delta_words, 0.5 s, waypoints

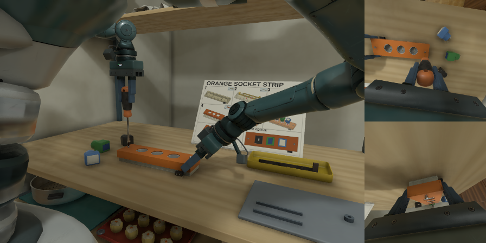R 31 251 619, -61 73 30, -45 0 -90, 78. L -182 74 726, -1 100 -2, -84 0 55, 33. Base. Camera 281, 0 20 98, 100 -1 0

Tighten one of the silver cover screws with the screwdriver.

R right 0 tipaway 0 close 10 L right 1 down 2 cw 50 close 33 B499500500
